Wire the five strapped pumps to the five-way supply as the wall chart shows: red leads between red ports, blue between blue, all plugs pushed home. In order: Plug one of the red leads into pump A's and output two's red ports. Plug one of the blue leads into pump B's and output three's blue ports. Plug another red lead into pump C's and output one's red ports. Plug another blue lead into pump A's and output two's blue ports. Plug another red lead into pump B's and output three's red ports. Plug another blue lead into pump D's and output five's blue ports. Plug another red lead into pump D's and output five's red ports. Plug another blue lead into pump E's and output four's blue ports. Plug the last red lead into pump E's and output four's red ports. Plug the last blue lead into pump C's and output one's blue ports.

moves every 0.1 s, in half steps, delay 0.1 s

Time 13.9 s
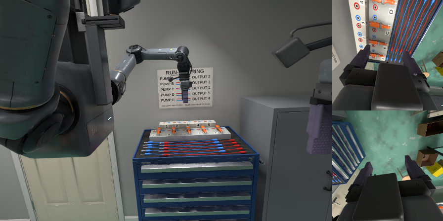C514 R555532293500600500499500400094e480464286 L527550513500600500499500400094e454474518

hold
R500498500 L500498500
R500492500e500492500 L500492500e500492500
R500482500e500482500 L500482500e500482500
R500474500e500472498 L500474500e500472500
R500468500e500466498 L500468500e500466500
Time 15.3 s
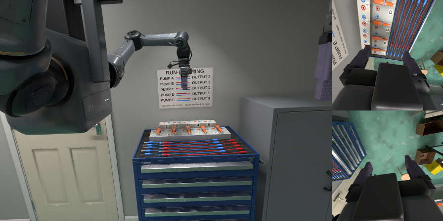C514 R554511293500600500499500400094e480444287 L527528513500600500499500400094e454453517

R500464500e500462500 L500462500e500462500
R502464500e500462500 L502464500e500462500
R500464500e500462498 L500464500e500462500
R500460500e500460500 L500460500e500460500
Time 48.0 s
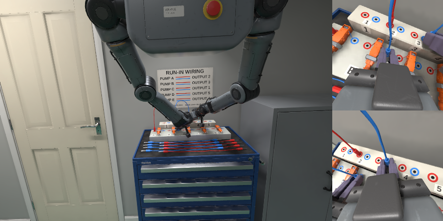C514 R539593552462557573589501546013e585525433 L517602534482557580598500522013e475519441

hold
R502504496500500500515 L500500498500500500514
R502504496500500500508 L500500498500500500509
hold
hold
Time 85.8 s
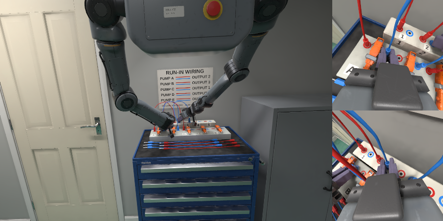C514 R519593553445557562575500566019e586504460 L490602534483557580597497523016e453527431

hold
L498502500
hold
R509500491 L500498496
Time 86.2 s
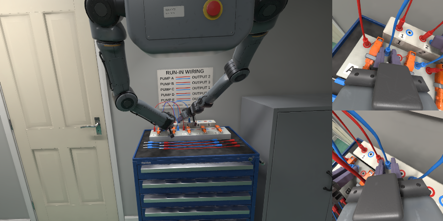C514 R519593553445557562575500566021e586504460 L491602534483558580597497523021e453527431

R533500463498500498500 L501490486
R558498437 L506478478
R573492420500500500500 L511472471
R574490410502500500500e616482460 L507470468500500502500
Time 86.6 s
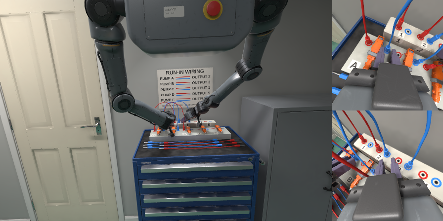C514 R528592543446558561575500566021e599502458 L492599530483558580597497523021e450528429

R574492406506504497500e602482455 L505472464497502508500
R568496410515508487500 L505474460494504518500
R553500418528516472500 L502484454487510533500
R540504429536522459500 L500494452480516546500
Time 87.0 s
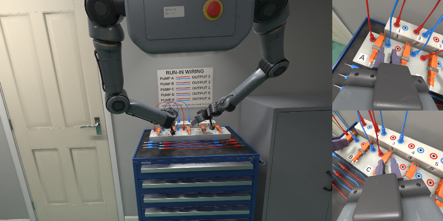C514 R544590523454556569578488562021e622499448 L493593521479559578598508520021e446529427

R532508434533522449500 L498500452475522554500e505488531
R535510439523520442500e467536489 L500502452473530554500
R539512443509516439500e466526499 L498504454471534552500
R543512445497512438500e469518505 L498508454468536547500
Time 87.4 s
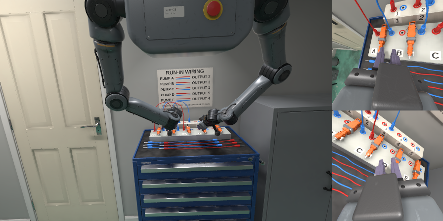C514 R553592508487553584572446544021e622506441 L493593510470563571588547496021e445526432

R549514448483508436500e477508510 L502508456466540543500
R550514452473506437500e489498513 L502510458464542541500
R554514454465504441500 L502512458463542537500
R556516455457502442500 L504512458459540533500
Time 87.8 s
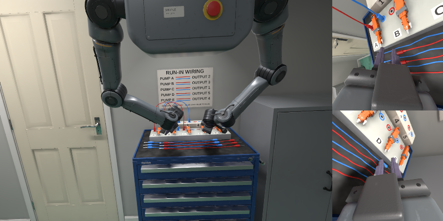C514 R564595497519563575543426551021e618507443 L493595500469571563562565456021e441523436

R560518457451498446500 L502512458455540532500
R564518461448498453500 L501514460453538530500
R567518464445496459500 L503516462453534530500
R567518466445494467500 L503518462451530530500
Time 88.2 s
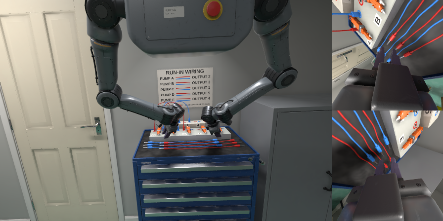C514 R577598487545574549515439578021e623510434 L493598491467582546528555421021e436524434

R569518470444494475500 L503518464449528530500
R569518474443496481500 L503518466449526530500
R566520476449496490500 L503520468451520532500
R560522481456496496500 L502524474457516530500
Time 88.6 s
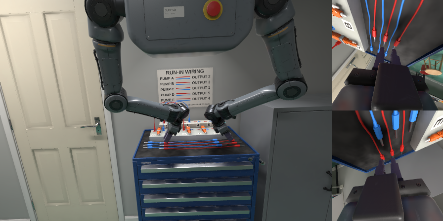C514 R592603480558580517503477597021e621520416 L494602483454586521499523403021e444527429

R541526486470496499500 L504526482470510520500
R519526494484498503500 L499524492485504511500
R506514499 L498516496
L500504500500500500500
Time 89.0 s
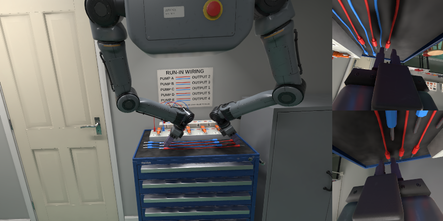C514 R600608477557582502500498600021e616524409 L494608479443582508490503401021e456528429

R500500502
hold
hold
R498502502500502500500 L500504502
R498508504 L500510502
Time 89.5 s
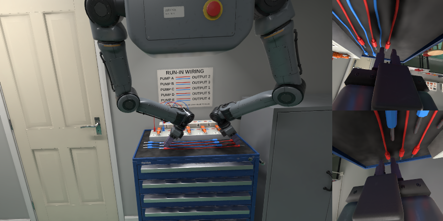C514 R600608478557582502500497600021e616524409 L494608479443582508490503401021e456528429

R498514504500502498500 L500516500
R500520500 L502520498
R500520500 L500518498
R500514500 L500516498
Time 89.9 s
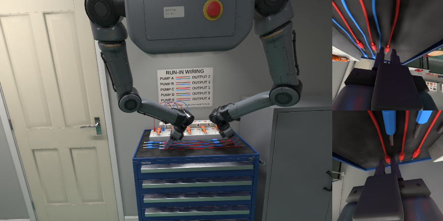C514 R600611478558581501502497600021e614525411 L494611479443582508491503400021e458528429

hold
R500502500
hold
hold
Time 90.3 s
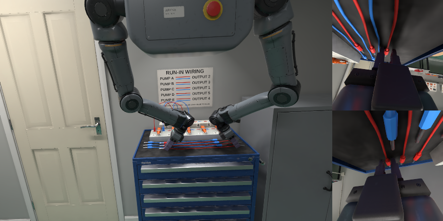C514 R600613478558582501502497600021e613525412 L494613479443582508491503400021e459528429

R500500500500500500479 L500502500500500500479
hold
hold
hold
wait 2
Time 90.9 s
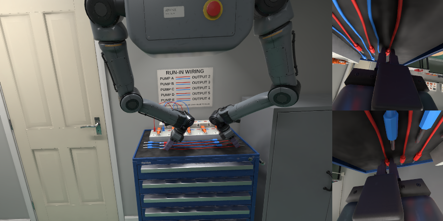C514 R600613478558582501502497600012e613525412 L494613479443582507491503400013e460528429

R500496500502500502500 L500496502
R500476504508502503500 L499478506504498496500
R499458510520504504500 L499460510511494491500
R498454522539508509500 L496456522522488482500
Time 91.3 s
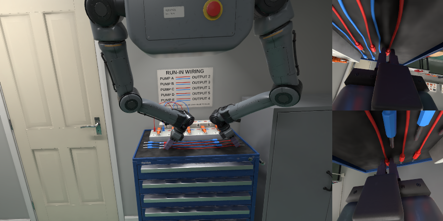C514 R600611478557582503502495600012e615525410 L495611479444583508491504400013e458528429

R500458528557512515500 L497460532532482473500
R499464534562514523500e568452500 L499464538541478467500
R497466538562516529500e552460499 L501468540543476466500
R495470540555518535500e535472487 L500470542543476464500
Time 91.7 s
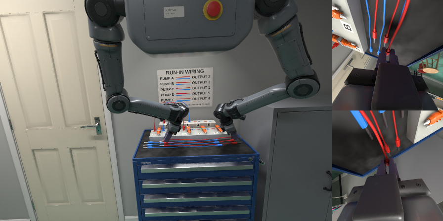C514 R600601485548582531514458590012e629516409 L494602486459588523507528404013e444528428

R492472541549516538500 L500472544543474464500
R488472543541516542500 L500472544539474465500e475500484
R480474544534514547500 L500474542537474465500
R470476546528512549500 L502476542535472463500
